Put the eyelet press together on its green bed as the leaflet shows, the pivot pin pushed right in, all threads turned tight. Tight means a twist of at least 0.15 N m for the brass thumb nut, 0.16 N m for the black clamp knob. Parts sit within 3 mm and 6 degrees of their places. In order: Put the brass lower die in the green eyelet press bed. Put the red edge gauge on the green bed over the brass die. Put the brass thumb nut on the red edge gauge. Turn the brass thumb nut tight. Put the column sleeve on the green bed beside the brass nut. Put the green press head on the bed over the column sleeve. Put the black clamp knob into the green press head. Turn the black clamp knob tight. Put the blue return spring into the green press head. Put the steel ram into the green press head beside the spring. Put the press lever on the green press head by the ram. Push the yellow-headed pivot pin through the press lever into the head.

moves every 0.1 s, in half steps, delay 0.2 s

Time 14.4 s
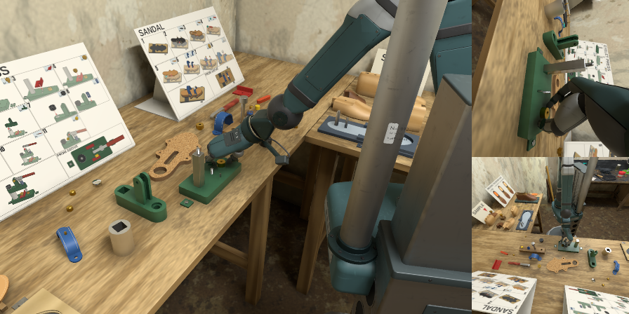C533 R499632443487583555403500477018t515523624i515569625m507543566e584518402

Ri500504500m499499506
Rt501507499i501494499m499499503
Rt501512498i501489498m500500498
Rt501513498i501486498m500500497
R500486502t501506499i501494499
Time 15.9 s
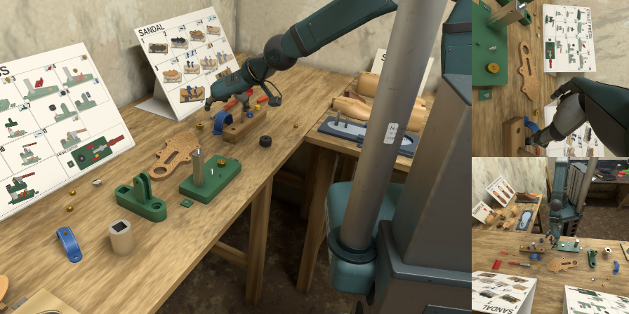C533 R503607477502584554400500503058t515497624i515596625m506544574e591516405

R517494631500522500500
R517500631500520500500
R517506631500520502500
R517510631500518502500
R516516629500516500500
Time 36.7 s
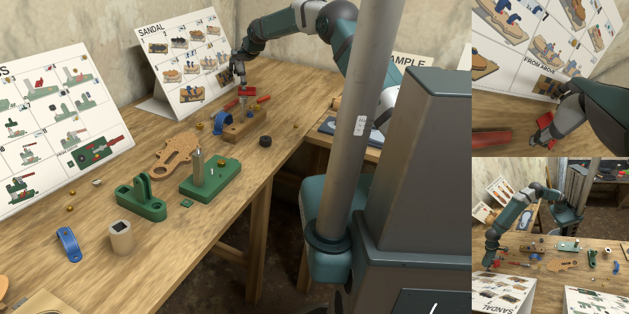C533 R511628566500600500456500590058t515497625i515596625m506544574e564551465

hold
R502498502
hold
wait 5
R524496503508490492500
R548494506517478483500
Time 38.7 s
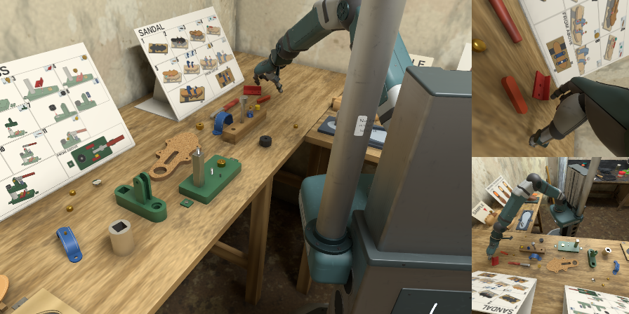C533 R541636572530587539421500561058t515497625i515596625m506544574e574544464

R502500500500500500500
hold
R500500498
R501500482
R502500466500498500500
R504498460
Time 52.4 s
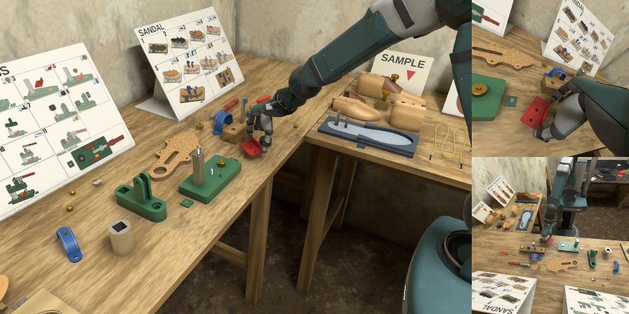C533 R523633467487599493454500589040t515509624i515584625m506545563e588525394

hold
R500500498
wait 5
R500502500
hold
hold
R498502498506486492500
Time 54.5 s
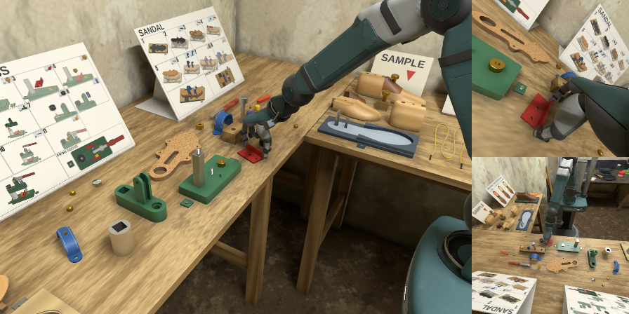C533 R522636466502600502433500574040t514510624i515584625m506545563e586526395

R468444466500488498500
R447448445502482498500
R430460427502476498500
R424474420502474498500
R428488424502476500500
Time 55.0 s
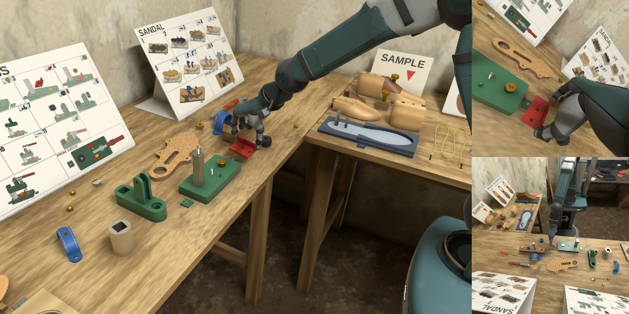C533 R512624455503600503424500565040t514510624i515584626m506545563e588523387

R438498431500480500500t503528496i503472495
R449506444500486500500
R462510458500490500500
R477508475500494500500
hold
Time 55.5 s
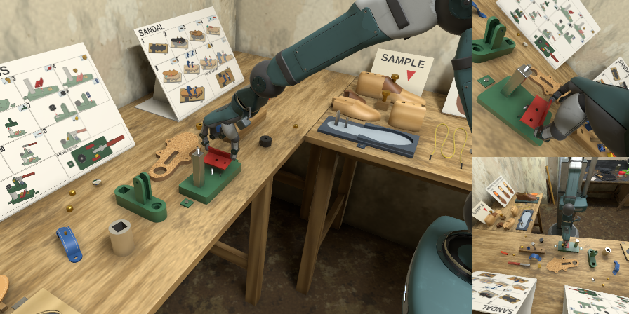C533 R497623440503600505414500551040t514509624i515584625m506545563e583523383

hold
R500500498
hold
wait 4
R502500502496504500500
R502502504494508500500
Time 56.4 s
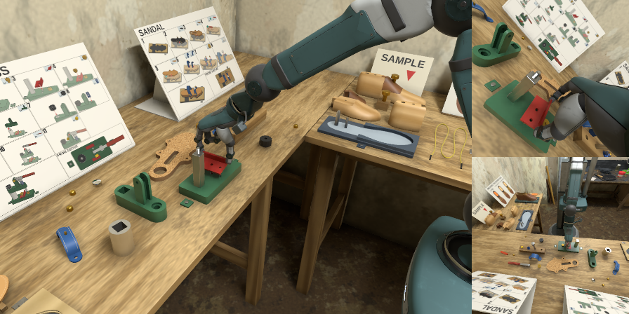C533 R496624439503600505414500550040t514509624i515584625m506545563e582523383

R500506502496506500500
R498508502498502500500
R498506500
R498504500
R502504498
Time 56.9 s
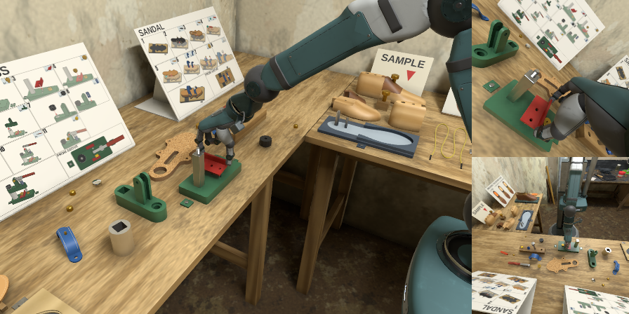C533 R496625439503600501416502554040t514509624i515584625m506545563e582524384

R504502496
hold
hold
R498502502
R496502502
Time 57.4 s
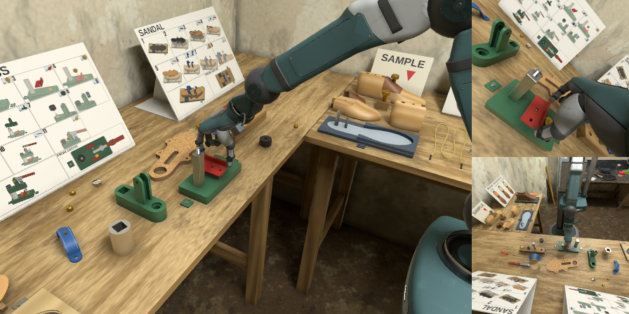C533 R496626438503600501416502553040t515509624i515584625m506545563e582524384

R498502500t504529495
R502502498
R502504500
R500506500
hold
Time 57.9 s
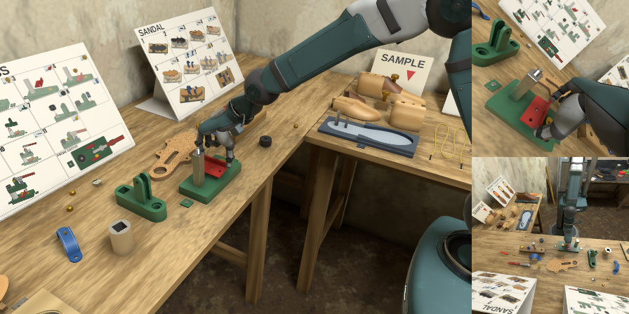C533 R496627438503600501416502553040t516509624i515583625m506545563e581524384

hold
Rt501528496
hold
hold
R500504502
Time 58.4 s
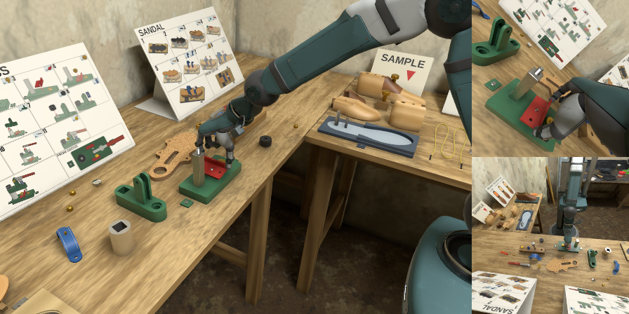C533 R496627438503600501415502553040t516509624i515583625m506545563e581524384

R500510502
R500512502
R500512502
R500512502
R500510502
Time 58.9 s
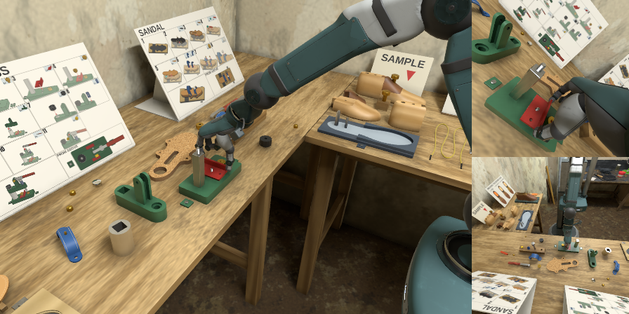C533 R496629439503600501416502554040t515509624i515583625m506545563e580525385

R500506500
Rt504529496
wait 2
Rt502515499i500486499
Rt499500500i500499500
Rt500498500i500502500
Rt500496500i500504500
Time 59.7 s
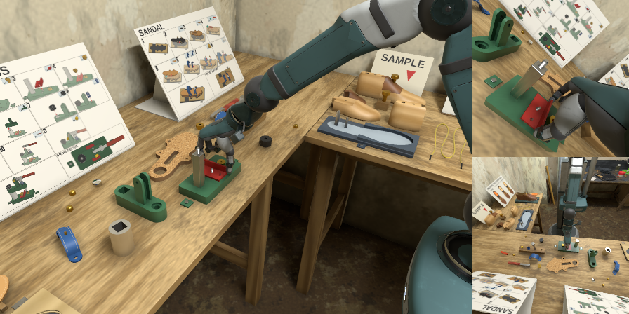C533 R496630439503600502416502553041t514508624i515583625m506545563e580525385

Rt501492500i500509500m500499503
Rt502493500i501509500m500500506
Rt501496500i500506500m500500506
Rt501500500i500501500m500500506
Rm500499505
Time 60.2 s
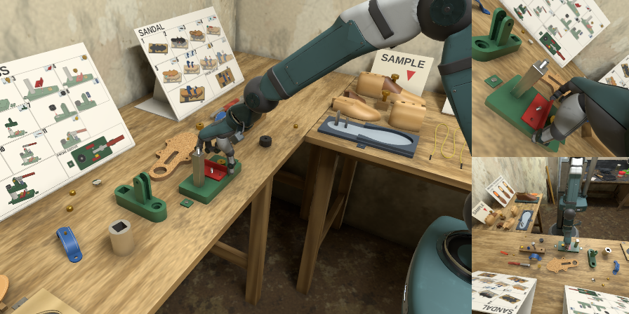C533 R496631439503600501416502554054t514500624i515593625m506544567e579526385

Rm500499505
hold
hold
R497478512502500500500
R492456530
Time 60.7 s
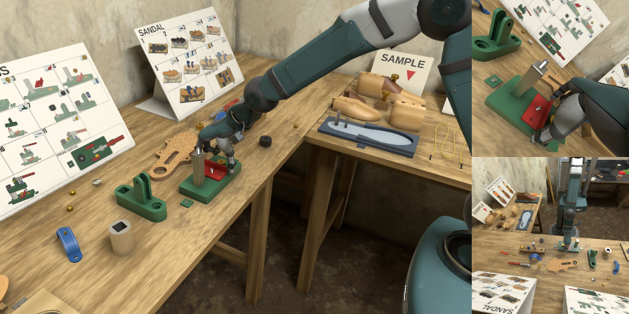C533 R496631439503600501416502554052t515500625i515593625m506543574e579526385

R481460563506498498500
R473478595510496496500
R466494618512496495500
R466502626512496495500
R466508628512496495500
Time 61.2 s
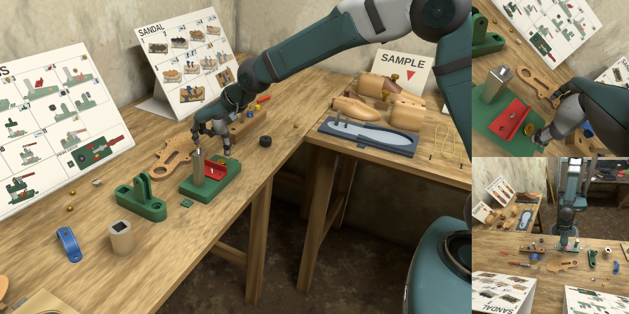C533 R491623455506600507415501552052t515500625i515593625m506543574e575531393

R466512626512496495500
R470516614510498498500
R475520597508500498500
R482520579
R485518559504502500500
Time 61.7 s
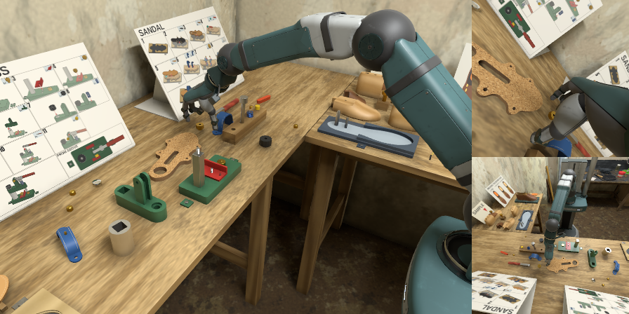C533 R483626487510598516413501550052t515501625i515593625m506543574e565551410

R492510532
hold
hold
R500500500
hold
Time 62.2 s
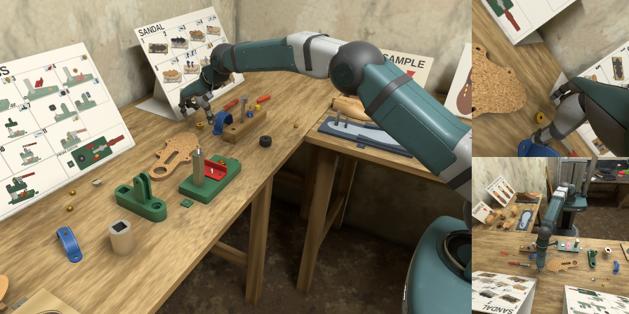C533 R480629498511598517414500551052t515501625i515593625m506543574e562560415

hold
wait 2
R504516508t500511500i500488500
R507532514500502500500
R507538514t500511500i500489500
R504530510t500510500i500489500
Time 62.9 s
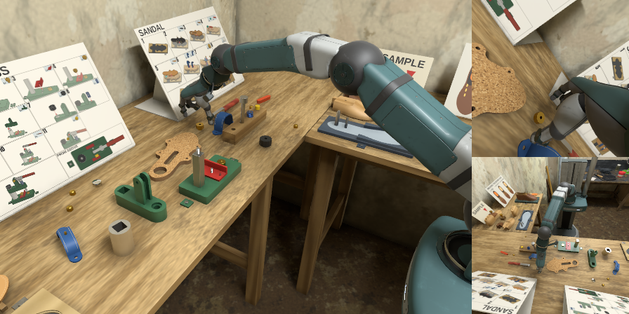C533 R481631499511598518414500551045t515505625i515587626m506543574e562561416

R504516504t500510500i500489500
Rt500509500i500495500
R500500500t500499500i500499500
Rt501504499i501491499m500500499
Rt500504500i500494500m500501500
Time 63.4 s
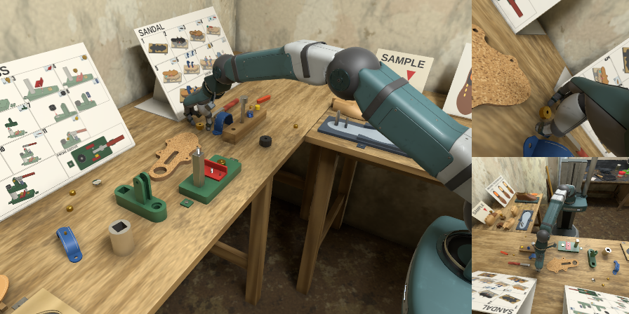C533 R482637501511598518414500552024t515520625i515573626m506543574e562563417

Rt500505500
Rt499504500i499496500m500500501
Rt500504500i500495500
Rt500505500i500494500
Rt500505500i500495500
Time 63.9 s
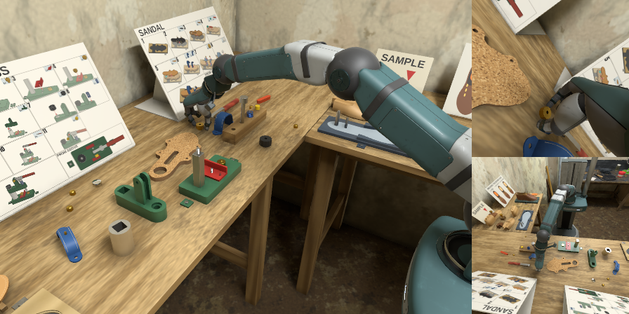C533 R481637501511598518414500552016t515523624i515567625m506544574e562563417

Rt500505500i501494500
Rt500505499i501494499m500500499
Rt501512497i502488496m500500497
Rt502519494i503482493
Rt502520493i503481492m500500497
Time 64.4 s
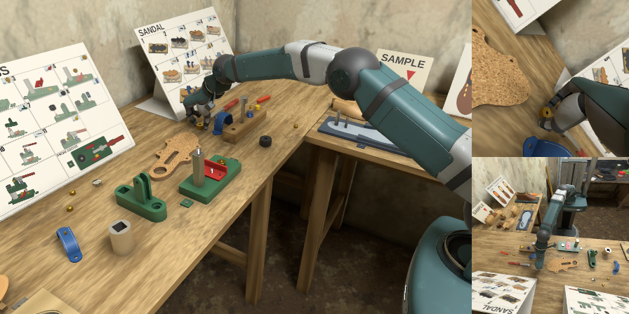C533 R481636501511598518414500552011t515527625i516562626m506543574e562563417

Rt502521493i503480492m500500497
Rm500500497
Rm500500497
Rm500500497
R500496498
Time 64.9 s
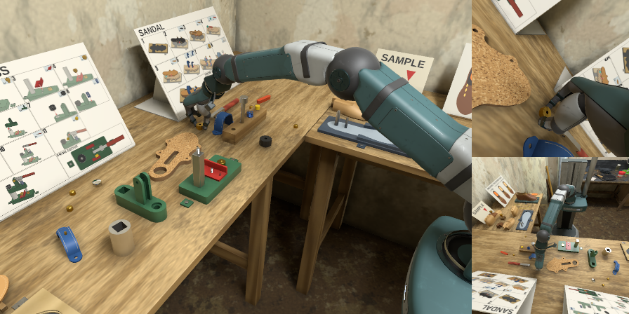C533 R481637501511598518414500552009t515528624i515561625m506544569e562563417

R502476492m500500497
R505454478500498500500
R511448447500496500500m500500497
R516452417500492500500
R519462395500490500500
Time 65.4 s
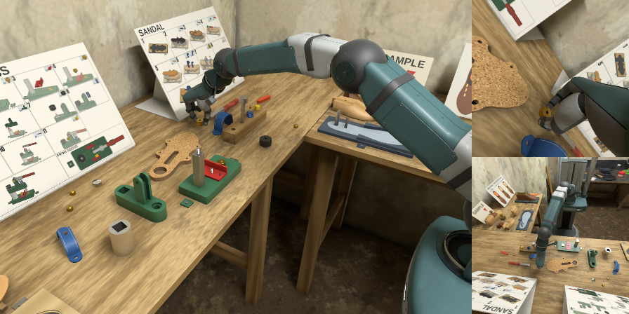C533 R483629495510598518414500550009t515528624i515561625m506544565e564555413

R522472385500490500500m500501498
R522482379498488498500
R522490379498486498500
R522496381498486498500
R520502383498486500500
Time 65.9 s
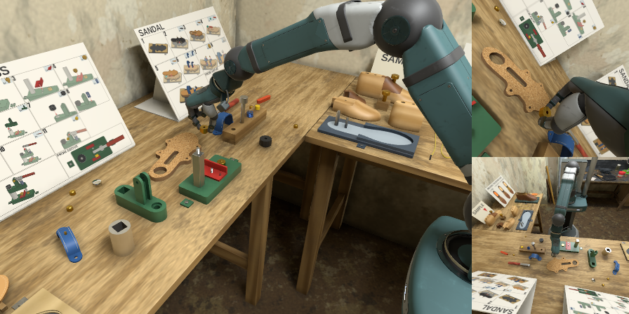C533 R488622465508598520409499541010t515528624i515561625m507545563e573533395

R517506395498486500500
R515510407498488498500
R512512427498490498500
R507512446500492500500
R502510468
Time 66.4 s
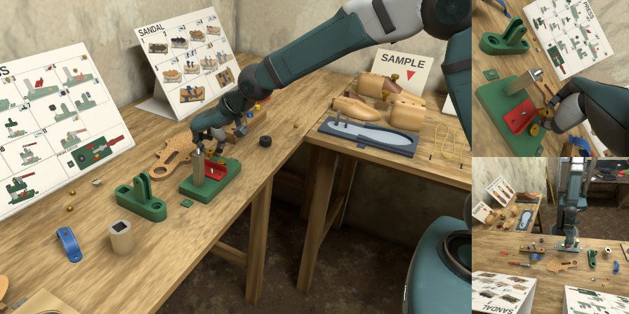C533 R493624439506598520405500530010t515528624i515561625m507545563e581524383

hold
R498500496498500498500
hold
hold
hold
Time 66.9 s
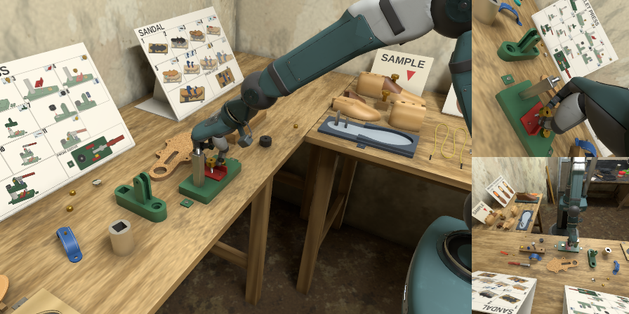C533 R493625435506598520404500528010t515528624i515561625m507545563e581524382

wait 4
R500504504
R500508506502500500500
R500512504
R502512502
R502512500
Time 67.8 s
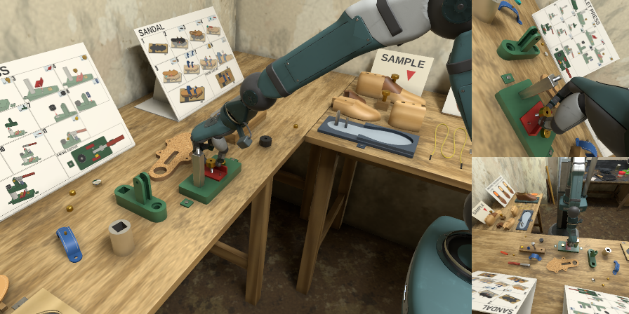C533 R493627436506598520404500528010t515528624i515561625m507545563e580524382

R500514500
R500514500
hold
hold
R502498498
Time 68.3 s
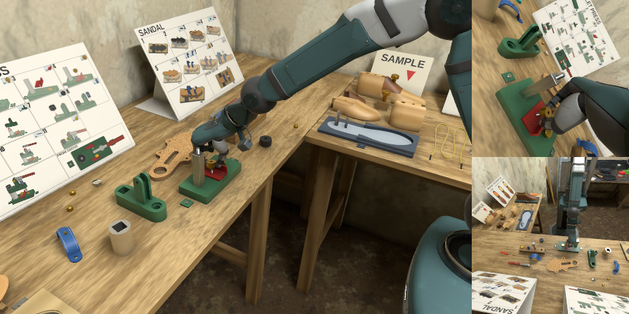C533 R493628436506598521404500528009t514528624i515561625m507545563e580524383

R502486498
R500486500500500500500
hold
hold
hold
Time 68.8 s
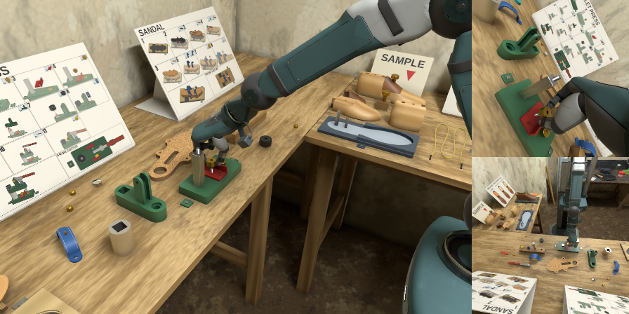C533 R493626436506598520404500528009t515528624i515561625m507545563e581524382

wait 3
R500504500
R500508500
R500510500
R500512500
R500514500
R500516498
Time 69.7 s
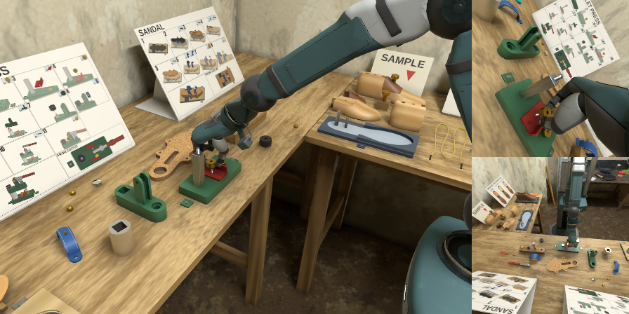C533 R493627436506598520404500528009t515528624i515561625m507545563e580524383

R500516498
hold
hold
R502498498
R502486498t505520495
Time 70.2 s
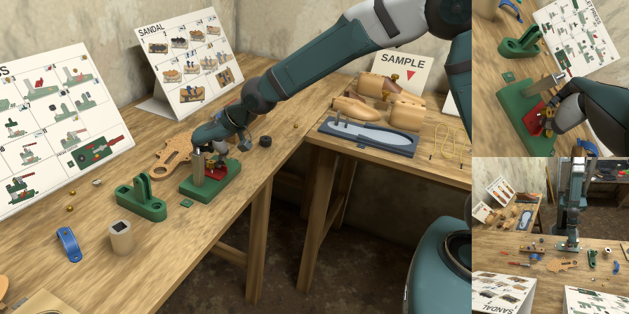C533 R493628436505598521404499528009t513529624i515561625m507545563e580525383

R500486500
hold
hold
hold
hold
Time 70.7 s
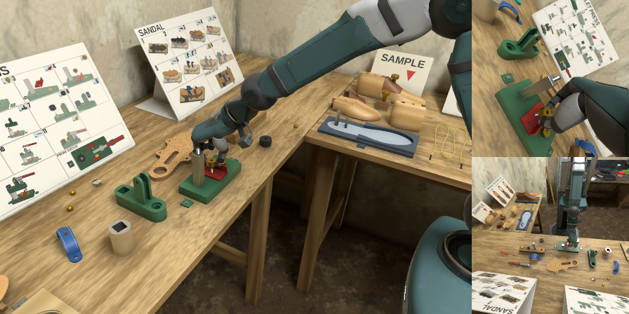C533 R493626436506598520404500528010t516528625i515561625m507545563e581524382

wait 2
R498502500498502500500
R498506502
R498510502t501521493
R500512500
R500514500
